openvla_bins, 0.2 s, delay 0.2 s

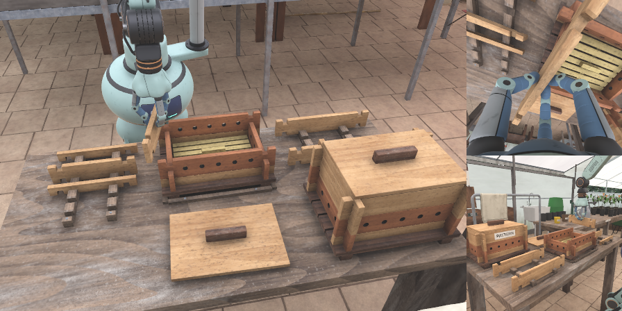R -204 -92 1002, -4 77 64, 100 3 2, 12, tips 0 -17 147, 9 8 145, -10 9 144. Base. Camera 775, -1 -77 -64

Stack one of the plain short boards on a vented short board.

133 135 139 127 120 122 0 128 128 128 128 128 128 128 128 128 128 128 128
